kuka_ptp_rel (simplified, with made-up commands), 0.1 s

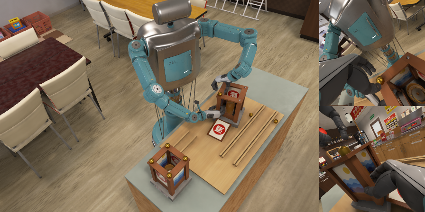R joints 73 9 -120 60 28 34 122, 433 120 932, -56 75 -34, 80 60 -1, 18, tips 15 29 124, 20 62 125, 4 63 126. L joints 98 31 -96 81 131 -89 -95, 429 127 1084, 0 0 -100, 80 60 0, 36, tips 15 -21 124, 24 -72 125, 7 -72 125. Torso joints 382. Base. Camera 1280 -565 2101, -65 22 -73, 42 90 -10

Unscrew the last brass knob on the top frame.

R: GRIP(3.3)
L: PTP_REL {A1 -0.61, A2 -0.68, A3 0.00, A4 -0.78, A5 -0.63, A6 -1.20, A7 -2.29}
